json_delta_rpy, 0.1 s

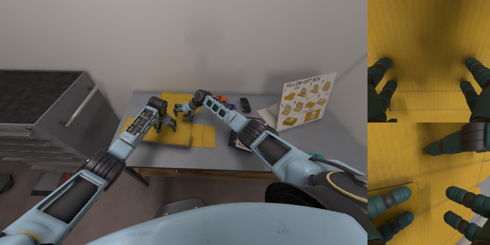R 613 -94 25, 20 55 -81, 28 76 59, 38, tips 19 -27 112, 19 27 112, -19 27 112, -19 -27 112. L 561 0 19, 17 -6 -98, 37 93 0, 99, tips 19 57 131, 19 -58 131, -19 -55 131, -19 56 131. Base. Head -12 53. Camera 121 -17 623, 59 -13 -80, -21 -98 0

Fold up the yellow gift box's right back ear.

{"right": {"position": {"x": -4.0, "y": -8.6, "z": 8.2}, "rotation": {"roll": -1.4, "pitch": 0.6, "yaw": 0.0}}, "left": {"grip": 0.75, "index": {"index_x": 0.0, "index_y": 1.1, "index_z": 0.3}}}
